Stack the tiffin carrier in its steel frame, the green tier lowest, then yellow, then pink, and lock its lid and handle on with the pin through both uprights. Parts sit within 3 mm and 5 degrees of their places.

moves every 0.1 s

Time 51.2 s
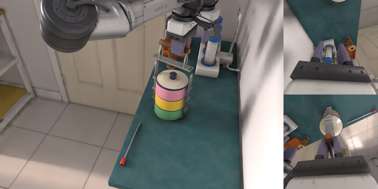C542 R530599412500600501445500417017e464551364 L551605444500600500424500565040e575567521

R500500500
hold
hold
R501501499
R502503498
R503504498
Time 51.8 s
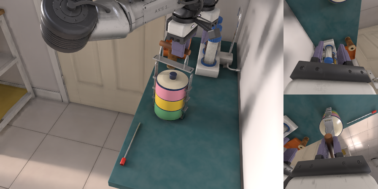C542 R530600412499600501445500417017e464551364 L551605444500600500424500565040e575567521

R503504498500499500500
R503504499
R502505499
R501506500
R500506500
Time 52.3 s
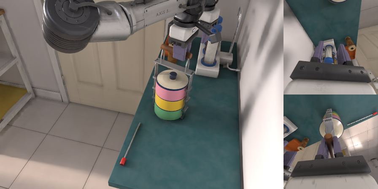C542 R531603411499600501446500416017e465551364 L551605444500600500424500565040e575567521

R500505500
R500504500
R500503500
hold
hold
hold
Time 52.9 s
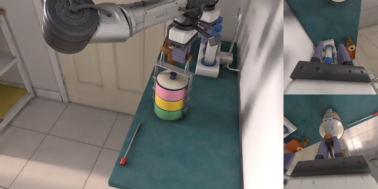C542 R531604411500600501446500416017e464552365 L551605444500600500424500565040e575567521

R500502499
R500506499
R500508500
R500508501
R500507500
